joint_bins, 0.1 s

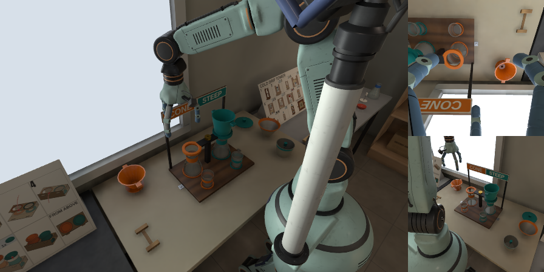R joints -30 12 97 -3 66 -30, 408 228 375, 0 0 -100, 50 87 0, 122, tips 0 -69 147, 60 34 147, -60 34 147. Torso joints 314. Base. Camera -140 573 841, 59 -50 -64, -65 -76 0

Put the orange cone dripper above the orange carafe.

126 134 125 127 127 126 226 128 126 128 130 129 128 127 129 128 128 128 128 128
